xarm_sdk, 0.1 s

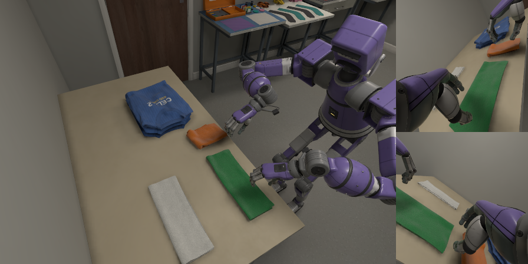R 552 -123 932, 30 0 -95, 95 0 30, 41, tips 15 19 124, 21 75 125, 4 75 125, -12 76 122. L 597 130 915, 16 -11 -98, -77 61 -19, 54, tips 15 -12 124, 21 -82 125, 4 -82 125, -13 -82 122. Base. Camera 1061 418 1697, -34 -60 -73, -88 48 2
right.set_servo_cartesian([551.9, -122.9, 931.6, 162.3, -0.1, 90.2])
right.set_gripper_position(363)
right.move_thumb(14.5, 18.9, 124.0)
right.move_index(21.3, 74.7, 125.1)
right.move_middle(3.8, 75.2, 125.3)
right.move_ring(-12.5, 75.7, 121.9)
left.set_servo_cartesian([597.4, 130.1, 915.2, -169.2, 0.8, -128.1])
left.set_gripper_position(481)
left.move_thumb(14.8, -12.3, 124.4)
left.move_index(21.1, -81.5, 125.4)
left.move_middle(3.5, -81.7, 125.4)
left.move_ring(-12.5, -82.2, 121.7)
base.move(0.0, 0.0, 0.0)

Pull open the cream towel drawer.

right.set_servo_cartesian([552.0, -122.7, 931.5, 162.3, -0.2, 90.2])
right.set_gripper_position(366)
right.move_thumb(14.6, 18.6, 124.0)
right.move_index(21.2, 74.7, 125.1)
right.move_middle(3.9, 75.0, 125.2)
right.move_ring(-12.5, 75.9, 121.9)
left.set_servo_cartesian([605.6, 114.8, 909.1, -170.6, 0.5, -137.1])
left.set_gripper_position(518)
left.move_thumb(14.8, -9.3, 124.4)
left.move_index(21.1, -83.0, 125.4)
left.move_middle(3.5, -83.7, 125.4)
left.move_ring(-12.5, -84.2, 121.7)
base.move(0.1, 0.1, 0.0)
